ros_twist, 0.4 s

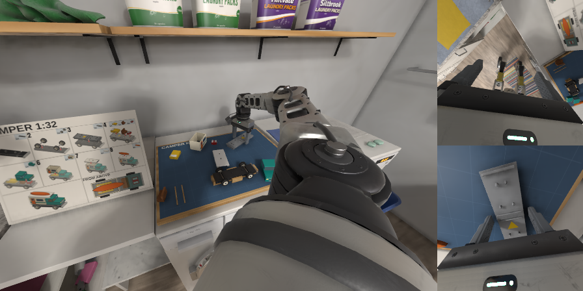R 335 -695 37, 0 0 -100, 97 -23 0, 74. L 457 102 344, 0 0 -100, 0 -100 0, 110. Base. Head -58 36. Camera 87 -74 469, 43 -69 -59, -85 -53 0

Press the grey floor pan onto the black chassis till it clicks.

right_twist: {linear: {x: 0.001, y: -0.001, z: -0.004}, angular: {x: 0.00, y: 0.00, z: 0.00}}
right_gripper: {position: 0.046}
left_twist: {linear: {x: 0.000, y: 0.000, z: 0.000}, angular: {x: 0.00, y: 0.00, z: 0.00}}
left_gripper: {position: 0.110}
cmd_vel: {linear: {x: 0.000, y: 0.000}, angular: {z: 0.000}}
head: {pan: 0.00, tilt: 0.00}
